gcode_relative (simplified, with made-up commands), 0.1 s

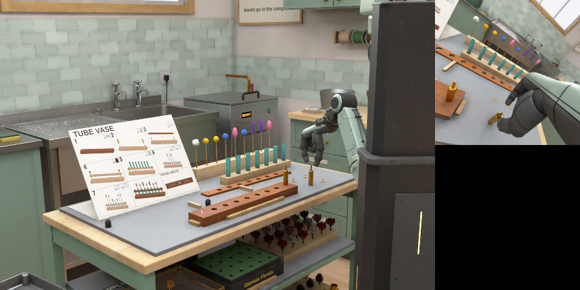R 498 143 111, 5 4 -100, 87 50 6, 21, tips 20 28 149, 20 84 150, 8 53 89, -13 49 80. Base. Camera -1382 484 592, 98 0 -22, 0 -100 -1

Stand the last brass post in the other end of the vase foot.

G91 G1 X0.2 Y-0.2 Z-3.5 A0.0 B0.0 C0.0 S20.0
M100 (thumb) -0.1 1.4 0.0
M100 (index) 0.1 -1.3 0.0
